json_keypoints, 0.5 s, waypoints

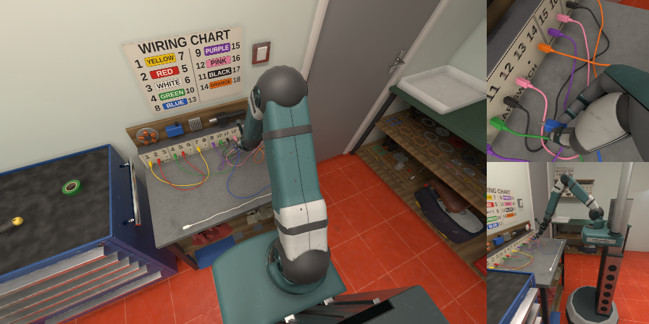R 619 -19 107, 50 56 -66, 21 -82 -53, 0, tips 16 37 124, 16 58 125, 7 45 63. Base. Camera 10 150 828, 57 -19 -80, -32 -95 0
{"arm": {"points": [559.1, -85.4, 186.4, 617.1, -10.3, 112.3, 621.2, -26.7, 101.6], "thumb": [16.2, 36.7, 124.3], "index": [15.8, 57.9, 125.3], "middle": [6.8, 45.2, 62.7]}, "base": [0.0, 0.0, 0.000]}

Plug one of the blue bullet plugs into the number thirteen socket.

{"arm": {"points": [626.7, -154.6, 136.4, 694.5, -86.8, 63.6, 695.9, -103.5, 52.1], "thumb": [18.0, 53.8, 118.2], "index": [18.8, 40.2, 118.3], "middle": [6.7, 44.5, 63.2]}}
